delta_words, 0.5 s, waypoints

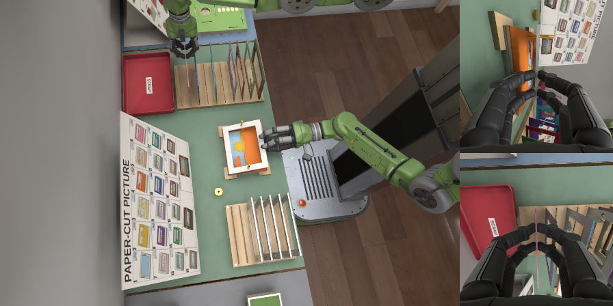R -112 806 657, 0 100 0, 99 0 13, 0, tips 18 -6 146, 18 6 146, -18 6 145, -18 -5 145. L 155 884 365, -96 25 -13, -25 -97 -3, 0, tips 18 8 145, 18 -8 146, -18 -8 146, -18 7 146. Base. Camera 941, 4 94 34, 100 -5 0

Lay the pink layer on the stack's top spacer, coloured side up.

R up 1 tipaway 0 open 1t500529480i500459468m500459469r500539470 L right 0 tipaway 0 open 3t500501500i500498500m500499500r500502499 B500500500
